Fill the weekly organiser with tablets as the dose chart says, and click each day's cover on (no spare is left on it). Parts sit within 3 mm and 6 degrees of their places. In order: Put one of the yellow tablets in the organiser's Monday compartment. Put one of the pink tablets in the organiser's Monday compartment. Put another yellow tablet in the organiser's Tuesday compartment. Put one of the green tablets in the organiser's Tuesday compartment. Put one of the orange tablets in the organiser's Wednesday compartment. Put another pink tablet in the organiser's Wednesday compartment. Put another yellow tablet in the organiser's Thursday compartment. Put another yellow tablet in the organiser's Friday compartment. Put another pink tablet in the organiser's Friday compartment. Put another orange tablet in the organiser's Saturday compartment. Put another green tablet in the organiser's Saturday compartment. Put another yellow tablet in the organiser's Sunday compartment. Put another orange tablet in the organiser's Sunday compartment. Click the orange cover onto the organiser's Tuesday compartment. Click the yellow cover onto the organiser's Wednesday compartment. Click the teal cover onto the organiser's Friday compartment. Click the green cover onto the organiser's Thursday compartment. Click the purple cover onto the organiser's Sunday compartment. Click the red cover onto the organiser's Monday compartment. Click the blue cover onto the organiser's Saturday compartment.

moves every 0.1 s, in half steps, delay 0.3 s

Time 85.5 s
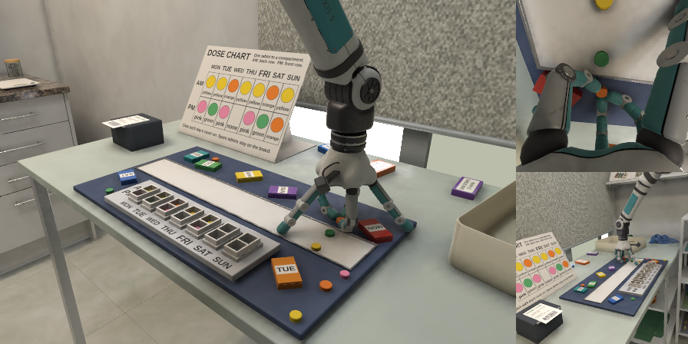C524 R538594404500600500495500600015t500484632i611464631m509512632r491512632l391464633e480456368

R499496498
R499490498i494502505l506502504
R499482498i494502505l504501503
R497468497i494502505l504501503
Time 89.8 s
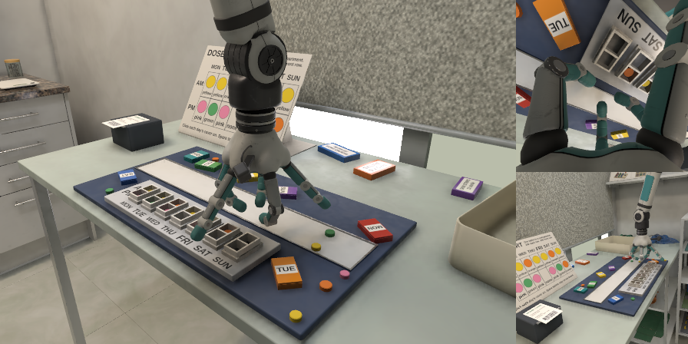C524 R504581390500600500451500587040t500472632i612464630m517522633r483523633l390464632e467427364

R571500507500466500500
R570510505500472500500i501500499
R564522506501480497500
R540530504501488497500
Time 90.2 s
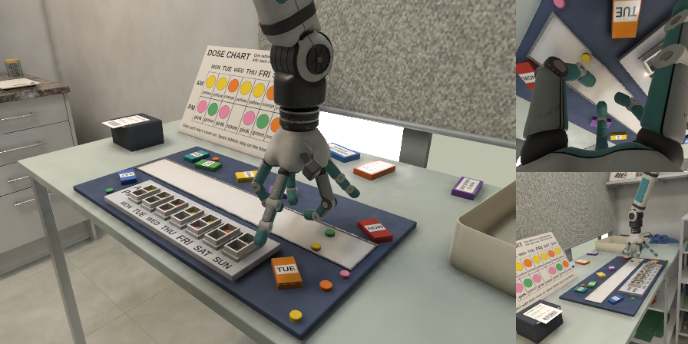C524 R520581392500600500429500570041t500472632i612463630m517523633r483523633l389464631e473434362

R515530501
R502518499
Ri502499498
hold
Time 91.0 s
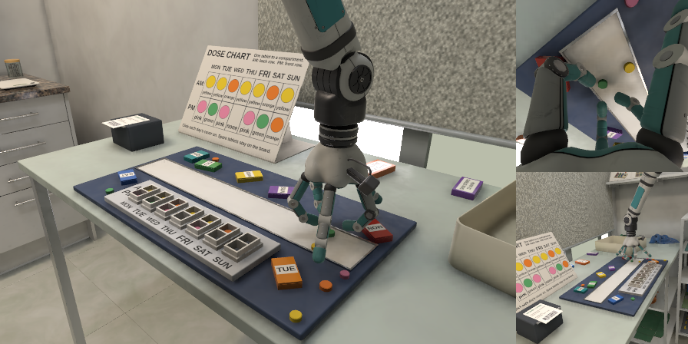C524 R531588393500600500420500560041t500472632i612463629m517523633r483523633l389464631e478443363

R497532497t500505500m497496500r503496500
R499518496500500500500t500505500m497496500r503496500l497499497
R499508496t500504500m497496500r503496500
Rt500504500m497496500r503496500
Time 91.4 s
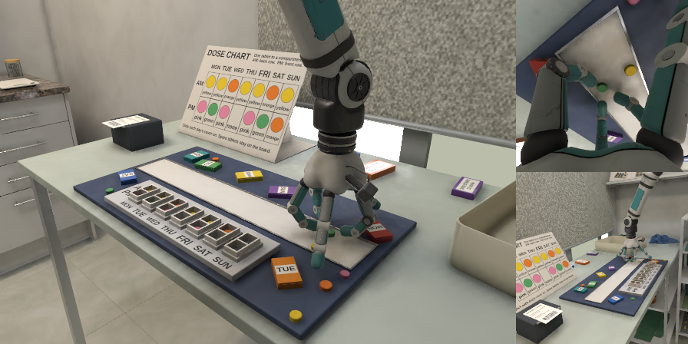C524 R531593393500600500420500560034t500475633i613463629m515521633r485520633l391465632e479448364

Rt500504500m498496500r503496500
Rt500504501m498496501r503497501
Rt500504501m498497501r502497501
Rt500504501m498497501r502497501
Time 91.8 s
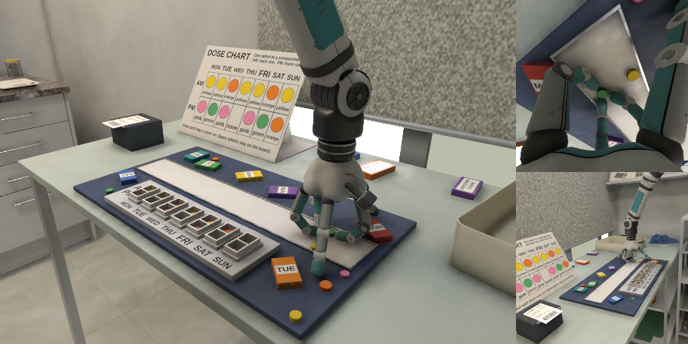C524 R531594393500600500420500560022t500481632i613463629m511516632r489515632l390465632e479448364

Rt500502501m497497501r502496501
Rt500500499i499500501m500500499r500500499
Rt500502498i497501503m499499498r501499498l500499500
Rt500502498i495502505l502500502
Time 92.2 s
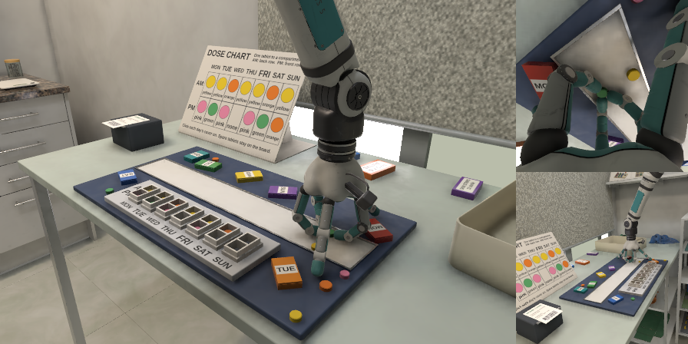C524 R531594393500600500420500560014t500486632i613463629m509512632r491512632l390465632e479448364

Ri494502505m499499500r501499500l503501503
R497500497i495502505l504502503
R497496497
R497490499i495502504l503501502
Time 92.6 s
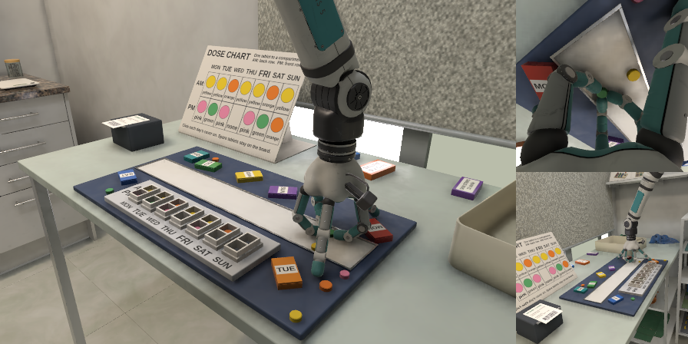C524 R531594393500600500420500560013t500486631i610464632m509512631r491512631l391464633e479448364

R497482499m499498499r501498499
R497466497i496501503
R492454497i497501502r502498498
R471446492501508502500i497501502
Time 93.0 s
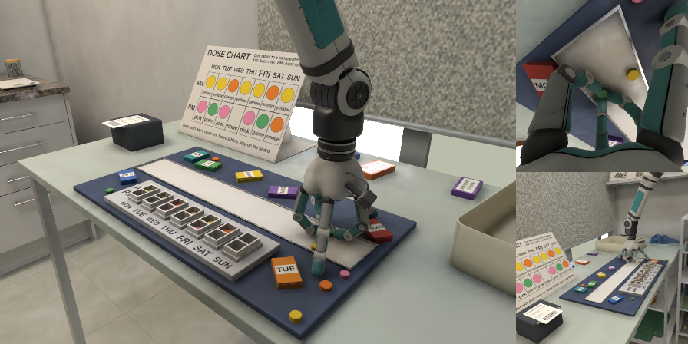C524 R531593393501600500420500560014t500486632i605466636m509512632r491512632l398467638e479446364

R446448486501518502500
R425466483500528500500i498501501
R416486481500534500500
R411496480500536500500i498501501r501499499
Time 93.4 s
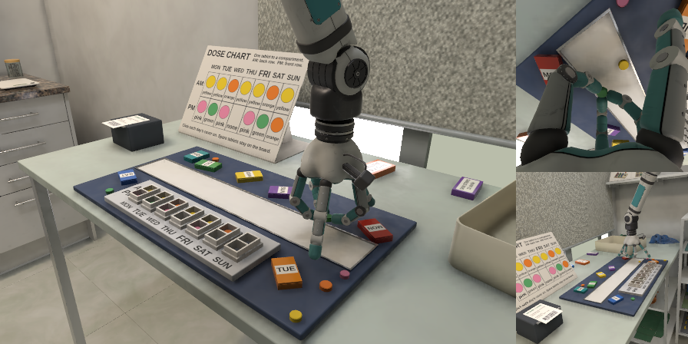C524 R527583392500600500423500564013t500485632i601467639m509512632r491512632l400467640e474435362

R411500480498538501500
R411500480499538503500
R411500480501536502500
R412506478500532500500
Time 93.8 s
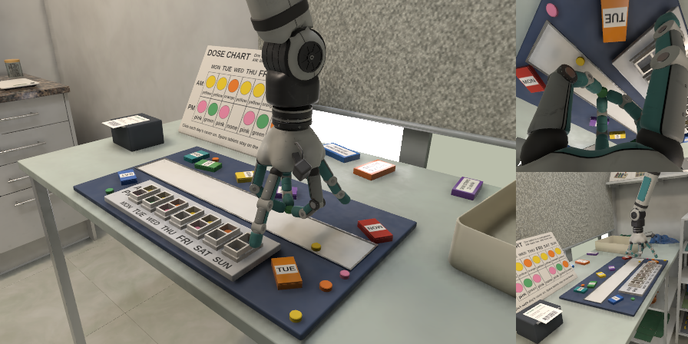C524 R508580388501600500442500581013t500485632i599468640m509512632r492512632l400467640e467426363

R418514480500526500500
R444524487501516502500
R474528493
R492520495
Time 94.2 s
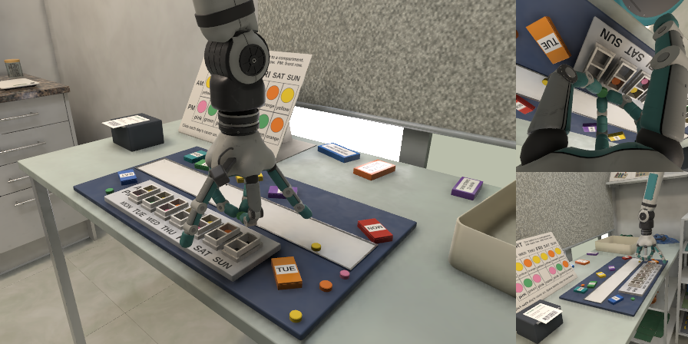C524 R489581384501600500465501594014t500485632i598468640m509512632r491512632l400467640e462422365

hold
hold
hold
hold
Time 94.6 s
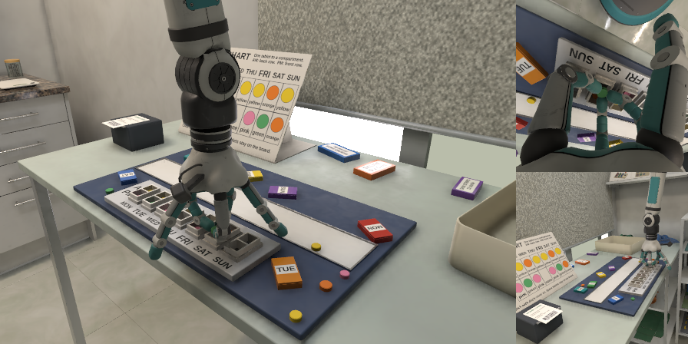C524 R483586383500600500470500595014t500485632i598468640m509512632r491512632l400467640e463425367

hold
R499500498t500501500m499499499l498499499
Rt500499500m500499500r500499500l499500500
R499500498m500501500r500501500
Rm501501500r499501500
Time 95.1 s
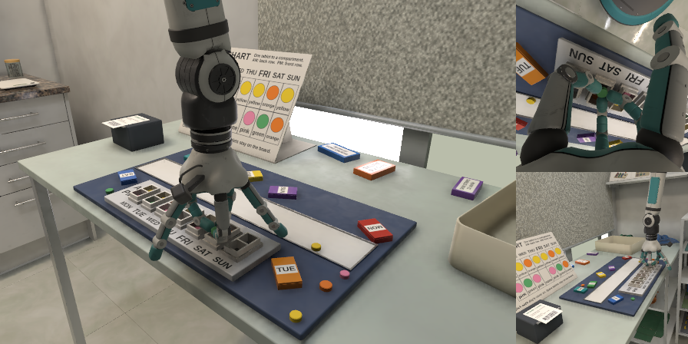C524 R483586383500600500470500595014t500485632i598468640m509512632r491512632l400467640e463425367

Rt500499500m501502500r499502500
hold
R499496498t500495500i501500499m503504500r497504500
R500490496t500492500i507497495m505507500r495507500l493498495
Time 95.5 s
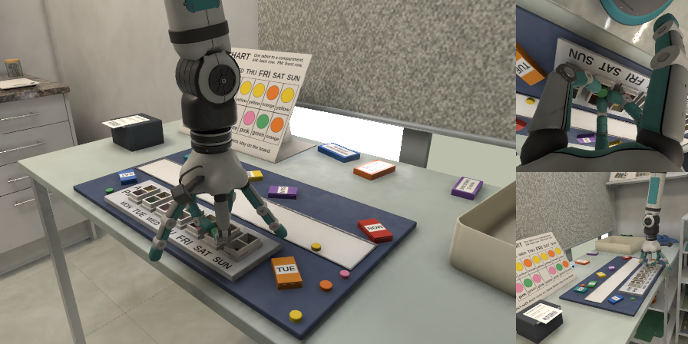C524 R483586383500600500470500595016t500484632i598468640m510513632r491513632l401468641e463425367

R506480487t500489500i510496493m506509500r494509500l495498496
R516472475i511496492l490497492
R537476452500506500500i508498494l495498495
R552486429500514500500i505499496l493498494
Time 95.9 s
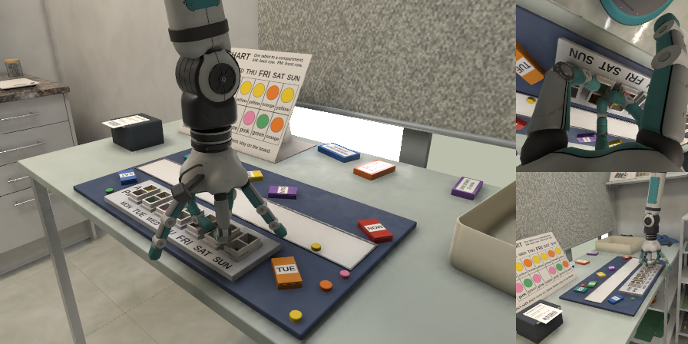C524 R483585382500600500470500595028t500478632i602467638m513518632r487518632l398467639e463423365

R562494416500518500500l494498495
R565498413500520500500i501499499r499500500
R565498411499520498500
R563500412499520498500
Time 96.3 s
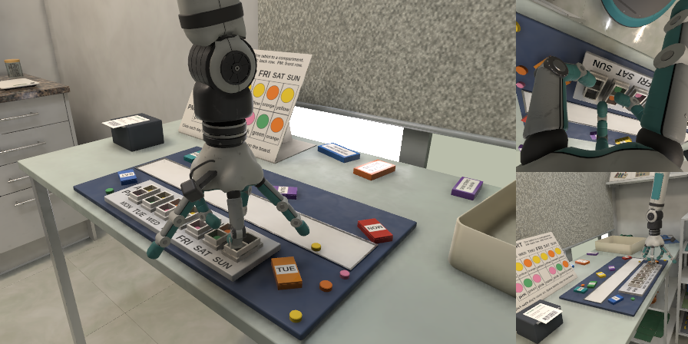C524 R492581371500600500476500597040t500472632i612464630m517523632r484523632l391465632e468421354

R558512420499516498500
R549524432498512501500
R529532459
R511532483499502498500
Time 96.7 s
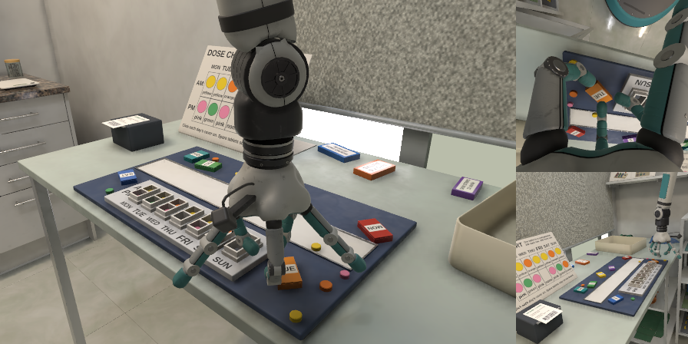C524 R507581352500600501491499600041t500471632i612463630m517523632r483523632l388464630e475423341

R500520496
hold
hold
hold
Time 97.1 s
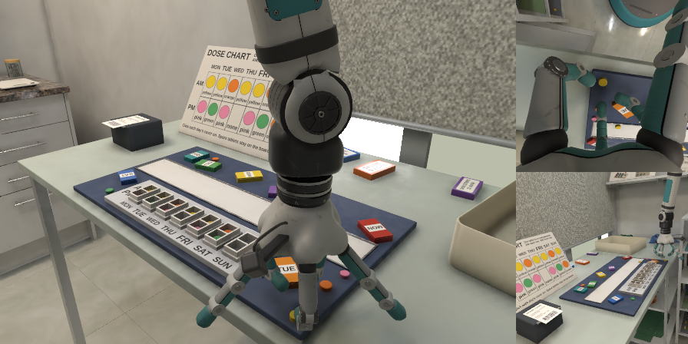C524 R513588344500600500495500600041t500471632i612463630m517523632r483523632l388464630e480429337

hold
hold
hold
R496498501
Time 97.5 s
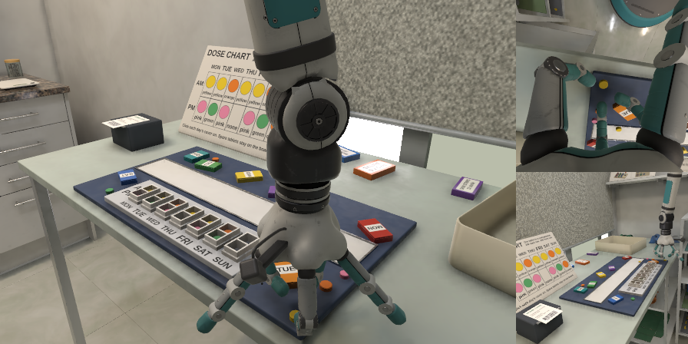C524 R513588344500600500495500600041t500471632i612463630m517523632r483523632l388464630e480429337

hold
hold
hold
R498516501500490500500t500504500m498497500r502498500
R496532501500482500500t500505500m497496500r503496500
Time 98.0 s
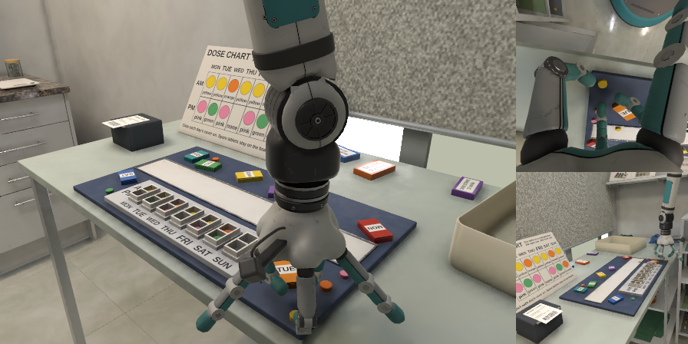C524 R512588345500600500495500600041t500471632i612463630m517523632r483523632l388464630e480429338

R496530501500486500500t500505500
R496520500t500504500m497496500r503496500
Rt500504500m497496500r503496500
hold
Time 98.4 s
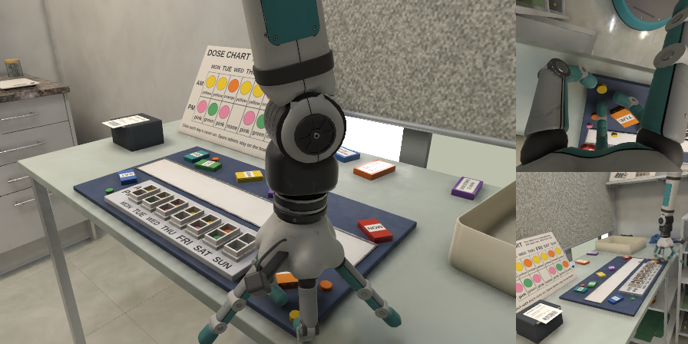C524 R512594345500600500486500599033t500476632i612463630m514520633r485520632l388464630e482434339

R497504499t500503501m498496501r503497501
Rt500504501m498497501r502497501
Rm498497501r502497501
Rt500504501m497497501r502497501
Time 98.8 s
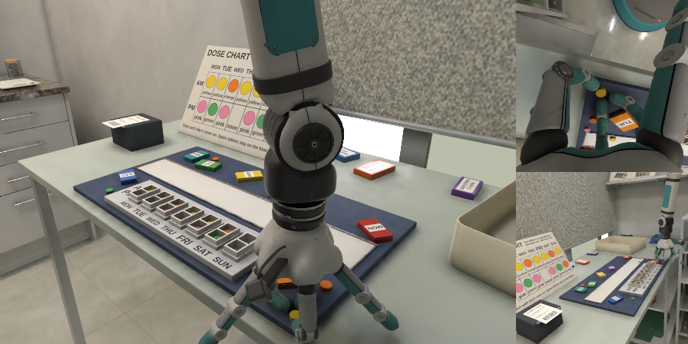C524 R512594345500600500486500599023t500480632i612463630m511516632r488516632l388464630e482434339

Rt500504501m497497501r503497501
Rt500504501m497497501r503497501
Rt500500499m500500499r500500499
Rt500501498i498501502m499499498r501499498l501500501
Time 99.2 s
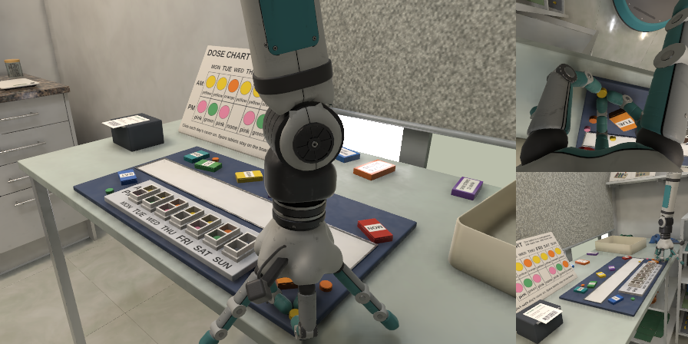C524 R512594345500600500486500599013t500486632i612463630m508512632r491512632l388464630e482434339

Ri496502504l504501503
R497500497i494502505l505501504
R497496497i495502504l505501504
R497490499i496501503l506502505
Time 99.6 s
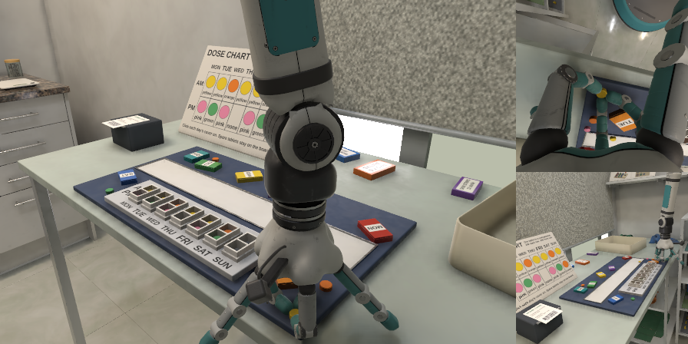C524 R512594345500600500486500599012t500486631i611464631m508511631r492512631l390464632e482434339

R499480498i495502504l506502505
R497468499i494502504l504502503
R497458503
R489448521500502500500
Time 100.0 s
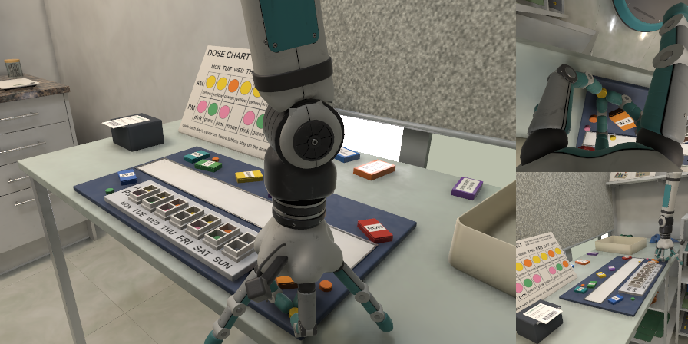C524 R512592345500600500486500599013t500486632i605466636m508511632r491512632l396466637e481432338

R478444545500504500500i497501502l501500501
R468462568500506500500l502501501
R459486584500506500500
R457498589501506502500l499500499
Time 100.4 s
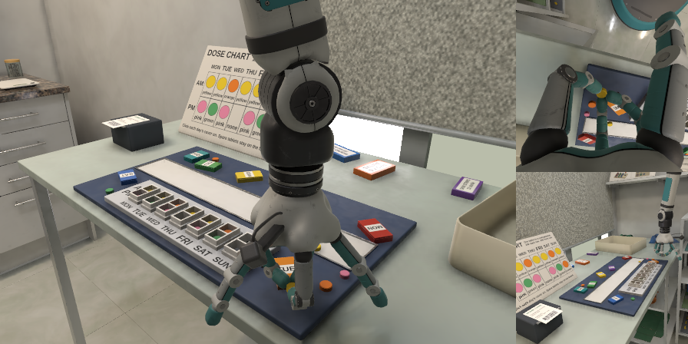C524 R510582350500600500488500599013t500486632i599468640m508511632r491512632l398467638e475424341

R457500589501508502500l501500501
R460508581
R466516568502504499500
R480524542l499500499
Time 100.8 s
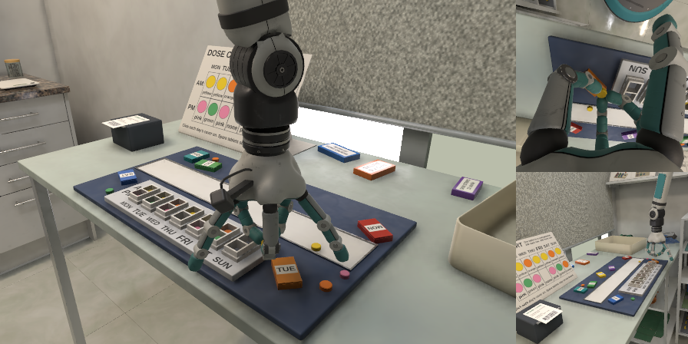C524 R501580369500600499493501600013t500486632i597468641m508511632r491512632l399468639e469422354

R491526516
R498518501
Rl501500500
hold
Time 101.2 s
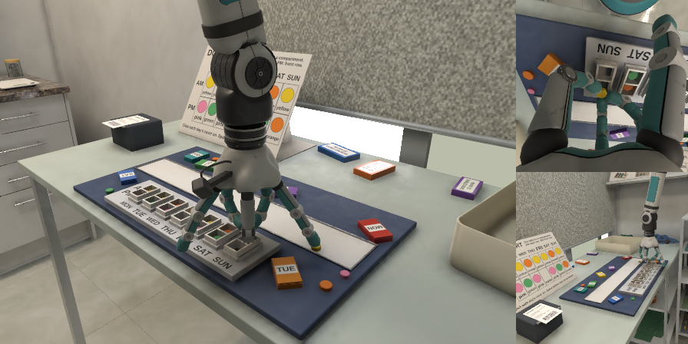C524 R496585380500600500495500600013t500486632i597468641m508511632r491512632l400468640e468426362

Rr500499499l503500501
hold
hold
R499498498
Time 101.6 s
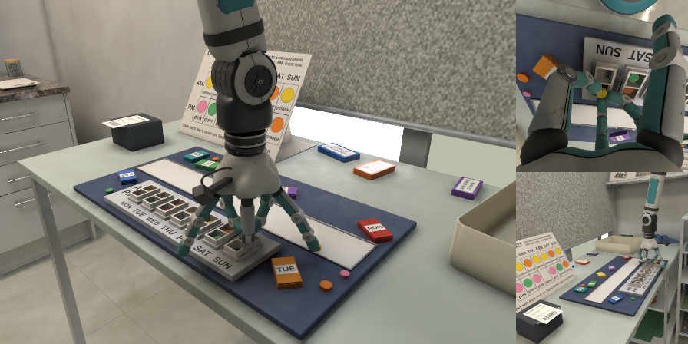C524 R496586380500600500495500600013t500486632i597468641m508511632r491512632l402468640e468427362

Rm500499500r501499500
Rt500501500
R497500499t500499500m500501500r500501500
hold
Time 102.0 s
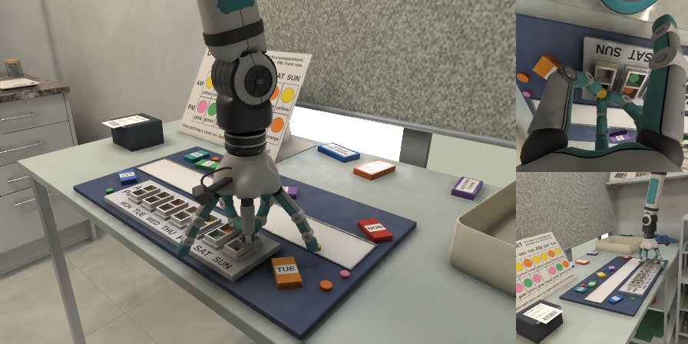C524 R496586380500600500495500600013t500486632i597468641m508512632r491512632l403468640e468427362

Rt500499500m501501500r499501500
Rt500498500m501501500r499501500
Rt500497500m502503500r498503500
R499496498t500493500i505498497m504506500r496506500l495498497
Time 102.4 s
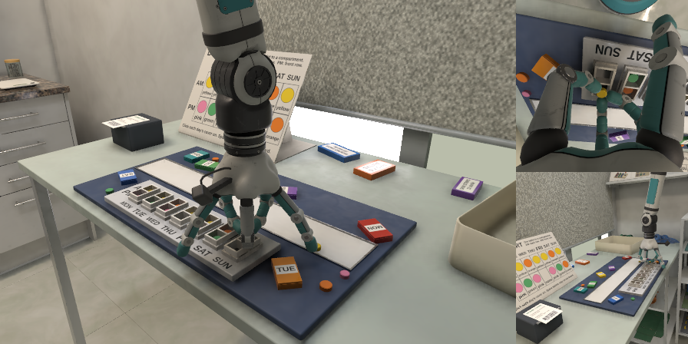C524 R496586380500600500495500600015t500485632i597468641m509512632r491513632l403468640e468427362

R500492496t500490500i510497493m506508500r494508500l490497493
R509480490t500491501i511496492m506508501r494507501l488497492
R521472481t500494501i509497492r496505501l490497493
R547476465500504500500i506498494l494498495
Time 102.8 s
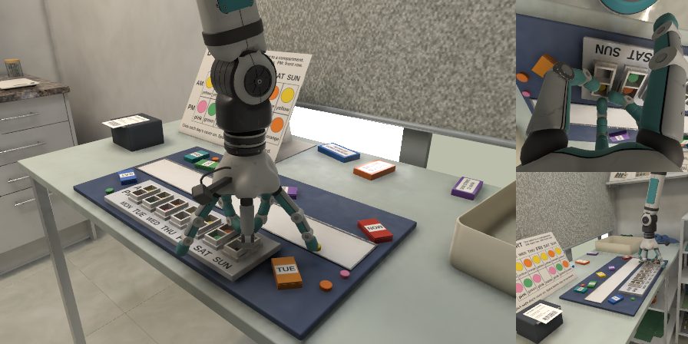C524 R496585380500600500495500600028t500478632i602467638m512517632r487518632l399467638e468426362

R568486449500508500500i503499497l497499497
R581494437500508500500i502499498l499500499
R583500437500508500500i504499496
R576512441498508501500i503499498l498499498
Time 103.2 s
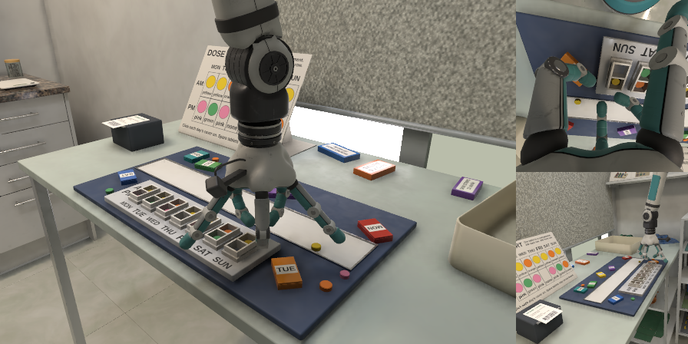C524 R505581373500600500498500600040t500472633i608465633m516523633r483522633l390464632e470424355

R564522450498506501500l496499496
R538530471i504499496
R515532488
R501520497l497499498
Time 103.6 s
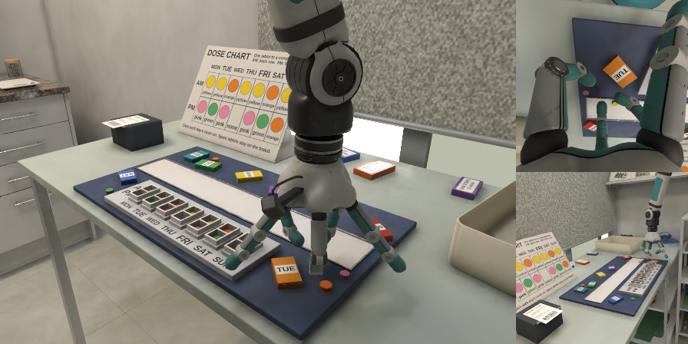C524 R522584360499600500503500600040t500472633i610464632m516523633r483523633l391464632e478430346

hold
Rl497499497
hold
hold
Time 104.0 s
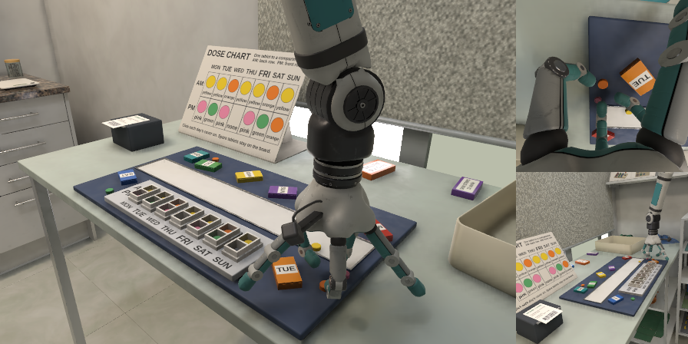C524 R524588359499600500503500600040t500472633i612464629m516523633r483523633l389464631e481435345

R497516499t500504500m498497500r502497500
R496532500501500497500t500506500m497496500r503496500
R496530500m497496500r503496500
R497518499t500505500m497496500r503496500
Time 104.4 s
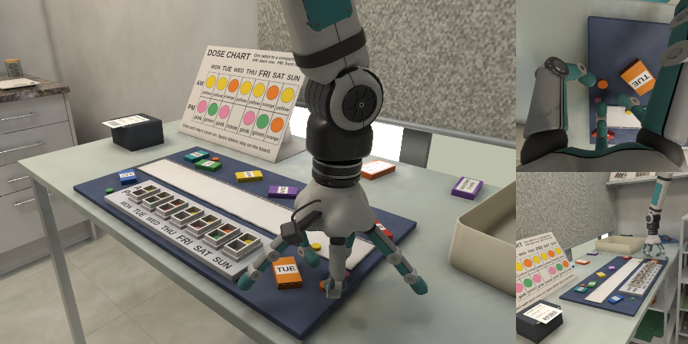C524 R524590359499600500503500600039t500472633i613464629m516522633r483522633l387464629e481436346

R497508499t500504500m497496500r503496500
Rt500504500m497496500r503496500
Rt500504500m497496500r503496500
Rt500504500m498496500r503496500
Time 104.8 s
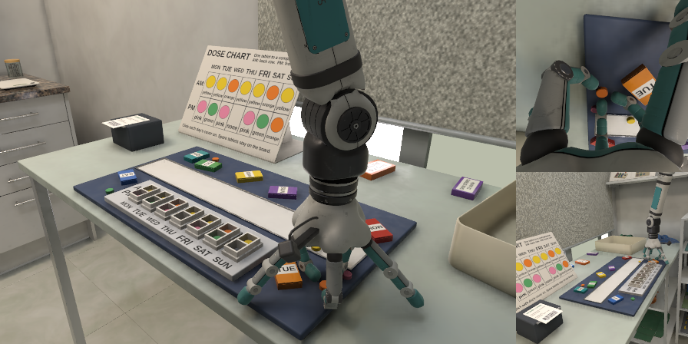C524 R524594359501600500503500600026t500480632i613464629m512517632r487517632l387464629e483439346

Rt500504501m498497501
Rt500504501m498497501r503497501
Rt500499500m500501500r500501500
Rt500501498i496501504m499499498r501499498l504501504
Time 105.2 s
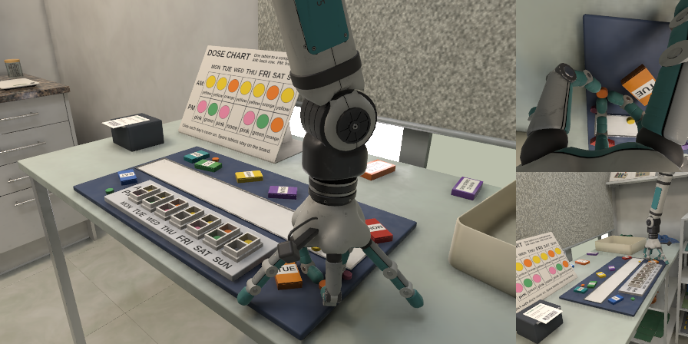C524 R524594359501600500503500600016t500485632i613464629m509513632r490513632l387464629e483439346

Ri494502505l506502505
Rt500502499i494502505m499498499r502498499l506502505
Ri494502505l505502505
R497500499i494502505l506502505
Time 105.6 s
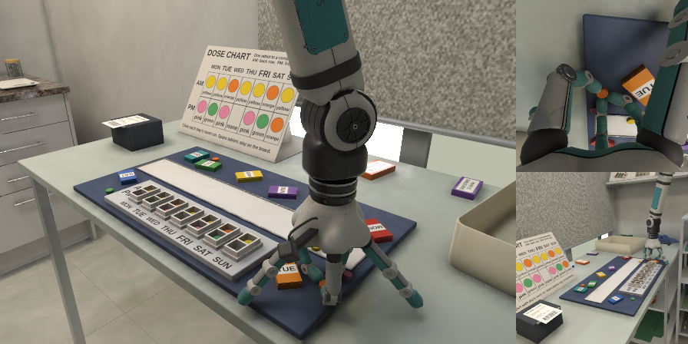C524 R524594359501600500503500600015t500485631i610464632m509513631r491513631l390464632e483439346

R499496498
R499490498
R499482498
R497470499
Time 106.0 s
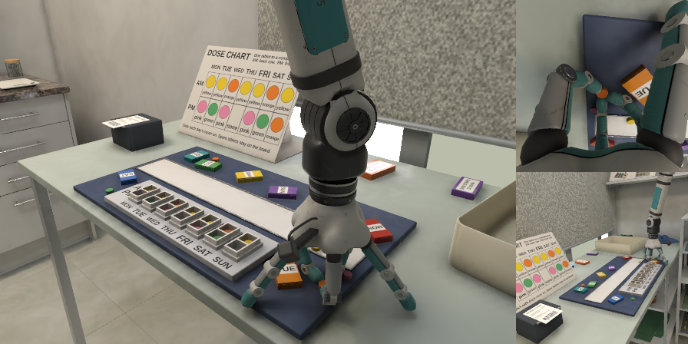C524 R524594359500600500503500600015t500485632i607465635m509512632r491512632l397467637e483439346

R494460500i497501502
R478448508
R460444517
R437460530i498501501l500500499
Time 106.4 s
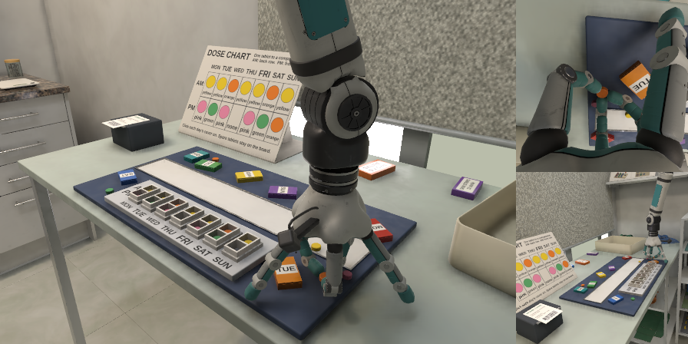C524 R524588359501600500503500600015t500485632i602467638m509512632r491512632l398467639e480434346

R419484539
R414496543i498501501m498499499l501500500
R415500541i498500501l503501502
R422508536
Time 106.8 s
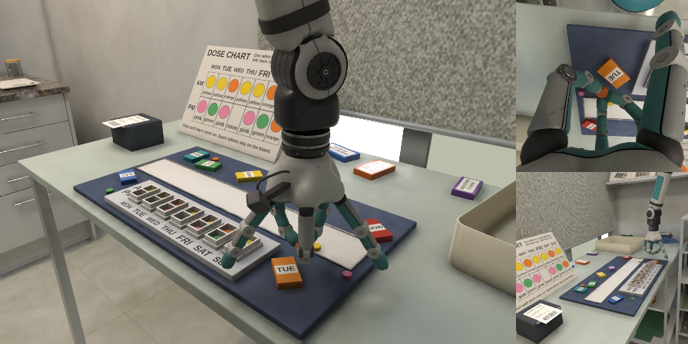C524 R511580366501600500503500600015t500485632i599468640m509512632r491512632l399467639e472424350

R433518532501502502500
R460526519i501500500m499499500r501499500
R483526506i502500499l498499499
R496516500i502499498r501499499
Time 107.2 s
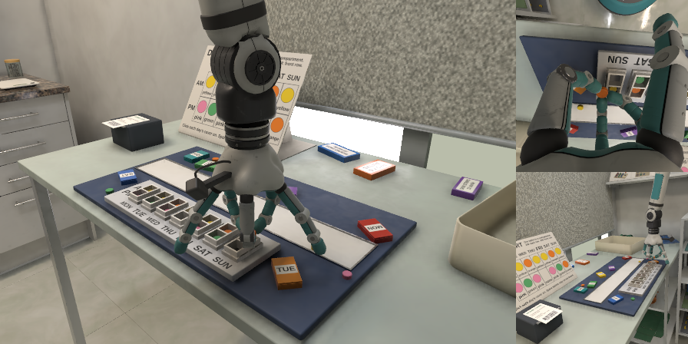C524 R494582374501600500504500600014t500485632i598468640m509513632r491512632l402468640e467422358

R499504496t500501500i502499498m499498499l498499498
hold
hold
hold
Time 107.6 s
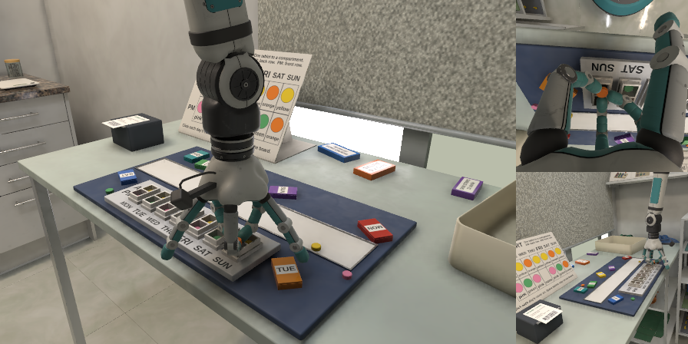C524 R492586375500600500504500600015t500485632i600467639m509513632r491513632l400467639e468425360

hold
hold
R501498497
hold
hold
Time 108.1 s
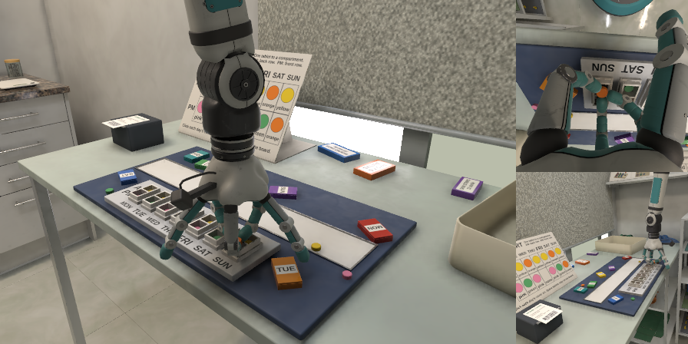C524 R492586375500600500504500600015t500485632i601467638m509512632r491512632l400467638e468425360

hold
R499500498t500501499m499499499
Rt500500499m500499500r500499500
R499500498t500499500m500501500r500501500
Rt500499500m501501500r499501500
Rt500499500m501502500r499502500
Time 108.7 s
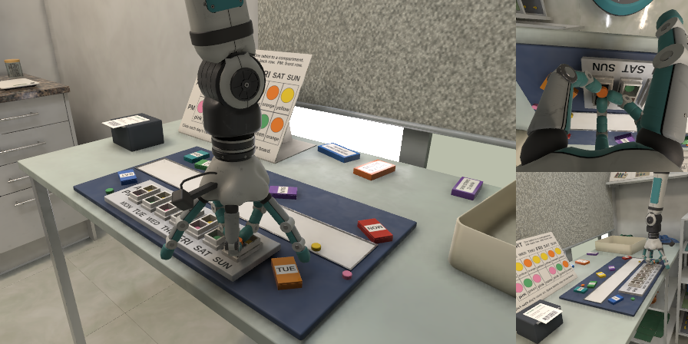C524 R492586375500600500504500600015t500484632i601467638m509512632r491512632l400467638e468425360

Rt500498500
R499496498t500495500i501500499m503504500r497504500l498500499
R499492498t500492500i507498495m505507500r495507500l493498495
R499482498t500490500i508498494m506509500r494509500l491497493
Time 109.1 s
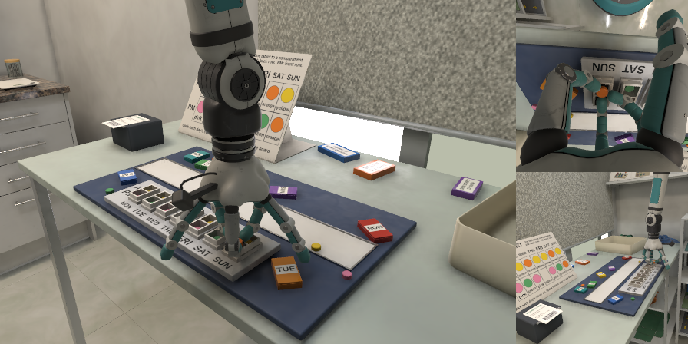C524 R492586375500600500504500600018t500483632i601467638m510514633r490514632l400467638e468426360

R499474498t500489501i509497493m507510501r493510501
R499470496t500489505m507510505r493510505l495498496
R499472498t500489509i504499497m507510509r493509509l497499498
R499482498t500490510i503499498m506509511r495506509l497499498
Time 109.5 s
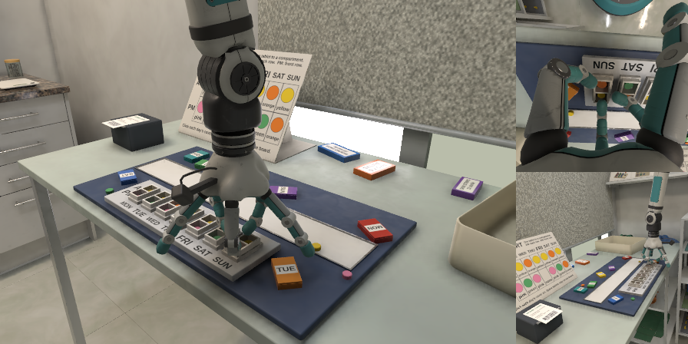C524 R492583375500600500504500600039t500472633i608465633m516522633r484522632l392465633e466423359

Rm504506508r496506508l498499498
hold
hold
hold
